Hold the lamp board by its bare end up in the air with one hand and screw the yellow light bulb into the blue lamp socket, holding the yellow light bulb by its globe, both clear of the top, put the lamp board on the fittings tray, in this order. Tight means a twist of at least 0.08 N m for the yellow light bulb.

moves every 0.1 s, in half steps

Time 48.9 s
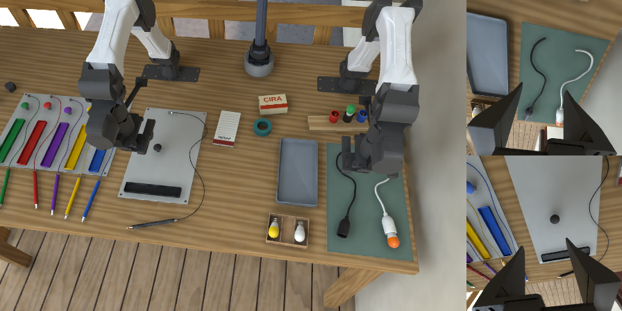C558 R427697394501600504599500487075 L574699375500600503599500487075

L500500500500500500460
L486502491497500503460
L461506473492500508460
L437510453484502515479
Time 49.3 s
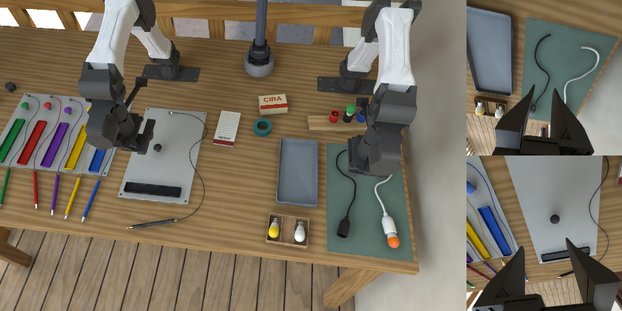C558 R427697394501600504599500487075 L570700372497600500599503487030

L419514439480502518500
L406514432477502521500
L396516426476502523500
L390518422476502525500
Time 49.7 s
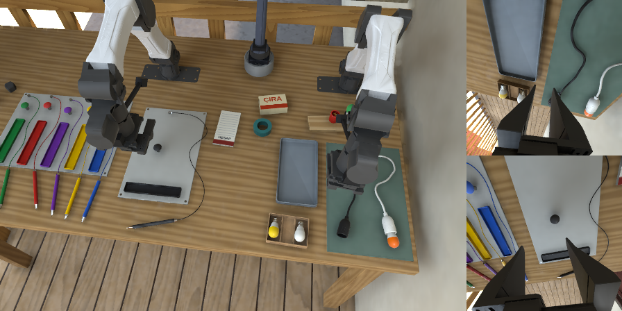C558 R427697394501600504599500487075 L552702359483597485598515484030

L389522418474502525500
L391522420474504523500
L392522425476504523500
L399522430479502522500
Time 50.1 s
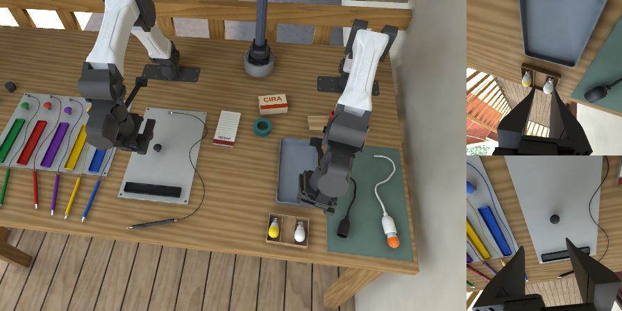C558 R427697394501600504599500487075 L532706345468590471594527479030

L410526437482502518500
L430530446487502513500
L451532454
L470528469497500503500
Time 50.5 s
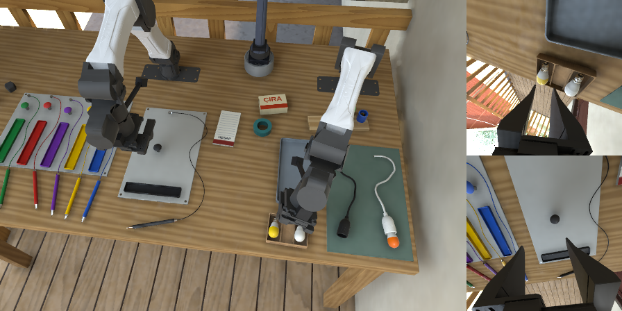C558 R427697394501600504599500487075 L521711335461585464592532476030

L484516482
hold
hold
hold
L491508496
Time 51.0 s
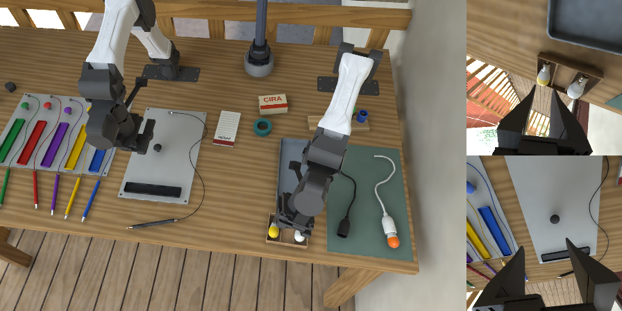C558 R427697394501600504599500487075 L520712334461585464592532476030

L485514493502498502500
L484520490502496502500
L484520490
L486518491
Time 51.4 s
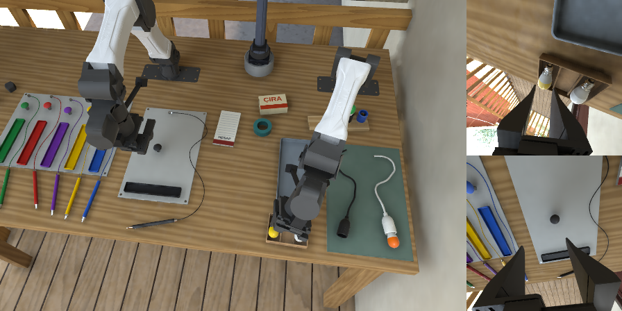C558 R427697394501600504599500487075 L518715333461585464592533478030

L488516491
hold
hold
hold
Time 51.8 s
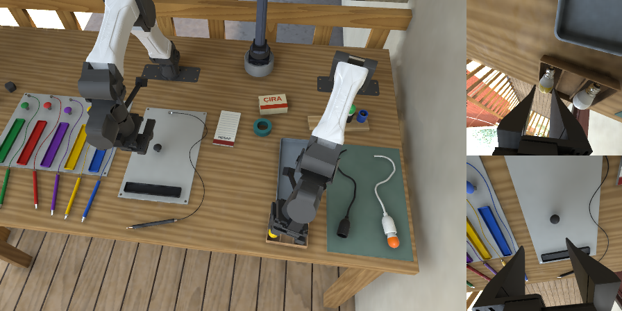C558 R427697394501600504599500487075 L516717332461585464592533478030

L495508497
L495514497
L495518495
L495518495
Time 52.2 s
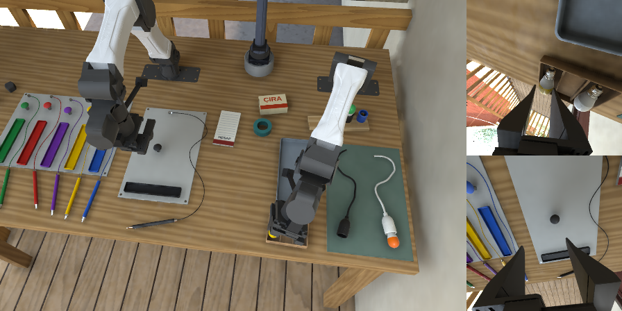C558 R427697394501600504599500487075 L516718332460584464592533478030

L493520496
L495518497
L495512497
L497506497
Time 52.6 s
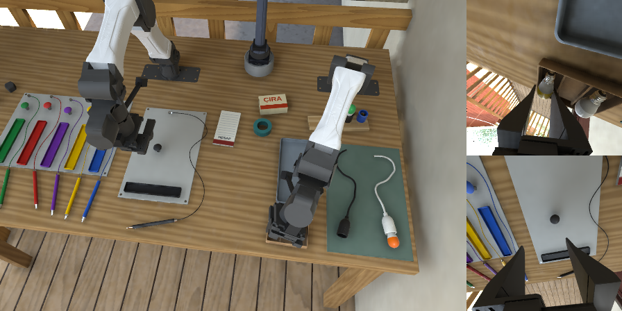C558 R427697394501600504599500487075 L515720331461585464592533478030

hold
hold
L498504500
L500500500
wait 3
L502500500
L502498500
hold
hold
L502496500
L502494502
L500492502
hold
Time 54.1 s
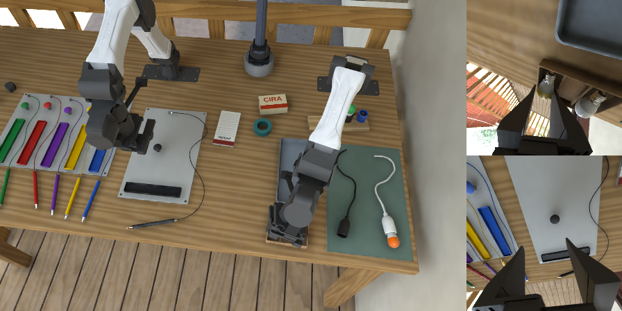C558 R427697394501600504599500487075 L516720331461585464592533478030

hold
hold
L499486496498500502500
L499482496
L497484495496500501500
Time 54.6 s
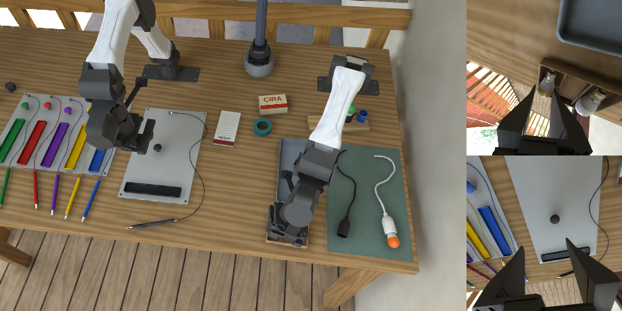C558 R427697394501600504599500487075 L515719331461585464592533478030

L498488498
hold
hold
L502492498500500502497
